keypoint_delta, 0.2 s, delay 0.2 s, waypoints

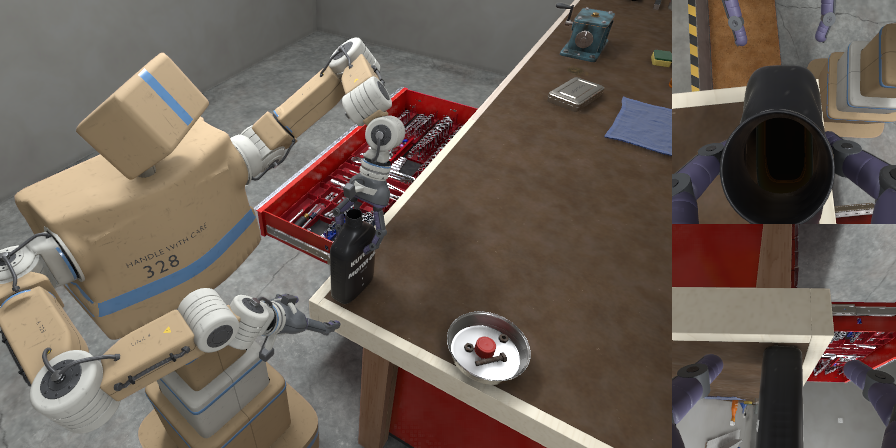R -54 795 612, 44 67 60, -81 0 59, 92, tips 0 -55 146, 0 54 147. L 32 704 727, -25 91 -34, -80 0 60, 50, tips 0 33 146, 0 -33 146. Camera 849, -1 67 74, 100 1 0

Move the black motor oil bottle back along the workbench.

R500499500497500503504501497t500499500i500500500 L501490502513500488490499507t500474492i500537487
